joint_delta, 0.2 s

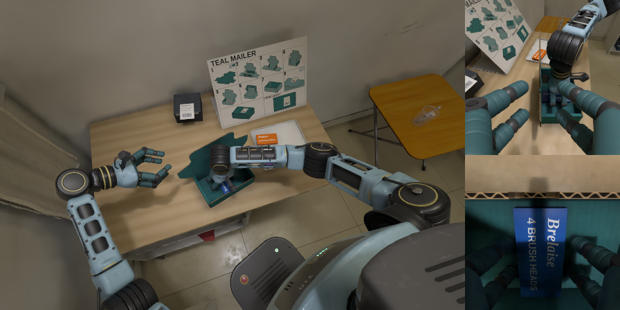R joints 51 11 -67 71 49 -89 -32, 497 -36 817, 1 0 -100, 10 99 0, 57, tips 18 -36 130, 19 37 130, -19 36 130, -19 -37 130. L joints 58 27 -29 62 101 -96 18, 568 120 1077, -11 -86 -50, -99 13 -1, 30, tips 19 23 131, 19 -23 131, -19 -24 132, -19 23 131. Torso joints 736. Base. Camera 225 118 1701, 34 -26 -90, -62 -79 -1

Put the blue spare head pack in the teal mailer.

R505506505520505484507504t500497501i500502501m500501500r500498500 L500500500501500500500501t500499500i500500500m500500500r500500500 B500500500
